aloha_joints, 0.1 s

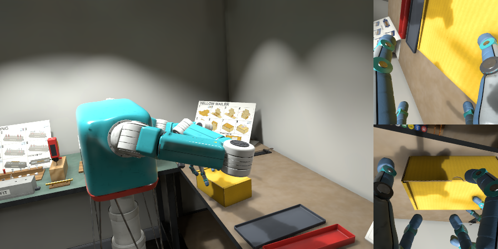R joints 66 48 -66 144 53 -100 50, 345 -144 968, 45 6 -89, 54 78 32, 100, tips 0 -75 123, 57 0 122, 0 39 123, -38 0 123. L joints 53 28 -52 92 79 -49 32, 480 -49 946, 13 -81 -58, -88 18 -44, 126, tips 0 75 122, 73 0 123, 0 -73 123, -73 0 123. Torso joints 467. Base. Camera -112 -1151 1461, 34 91 -26, 93 -37 -8
[0.927, 0.487, -0.901, 1.611, 1.384, -0.849, 0.562, 1.00, 0.000, 0.075, 0.122, 0.073, 0.000, 0.123, 0.000, -0.073, 0.123, -0.073, 0.000, 0.123, 1.145, 0.832, -1.159, 2.509, 0.917, -1.748, 0.877, 0.79, 0.000, -0.075, 0.123, 0.057, 0.000, 0.122, 0.000, 0.039, 0.123, -0.038, 0.000, 0.123, 0.467, 0.000, 0.000, 0.000]

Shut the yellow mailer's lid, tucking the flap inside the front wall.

[0.919, 0.494, -0.910, 1.621, 1.384, -0.839, 0.475, 1.00, 0.000, 0.074, 0.122, 0.073, 0.000, 0.123, 0.000, -0.073, 0.123, -0.073, 0.000, 0.123, 1.148, 0.992, -1.040, 2.485, 1.181, -1.674, 0.746, 0.91, 0.000, -0.070, 0.123, 0.057, 0.000, 0.123, 0.000, 0.056, 0.123, -0.057, 0.000, 0.124, 0.467, 0.000, 0.000, 0.000]
